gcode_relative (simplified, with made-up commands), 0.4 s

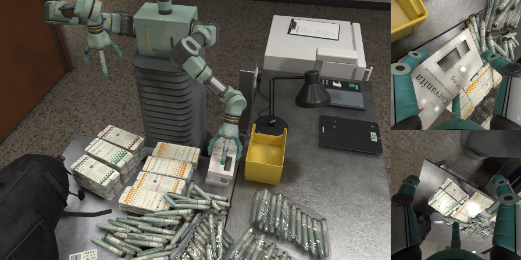R 429 -141 1192, 0 0 -100, 0 100 0, 142, tips 0 -82 147, 71 41 147, -71 41 147. L 573 403 898, 55 -7 -83, 83 12 54, 112, tips 0 64 147, 56 -32 146, -56 -32 146. Camera 1561 576 1995, -70 -21 -68, -25 97 -3

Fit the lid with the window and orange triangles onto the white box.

T1 G91 G1 X-0.3 Y0.5 Z0.2
T2 G91 G1 X0.2 Y-0.3 Z-7.7 A-0.3 B-0.2 C-1.0 S97.9
T2 M100 (index) -1.0 0.0 0.0
T2 M100 (middle) 1.0 0.0 0.0
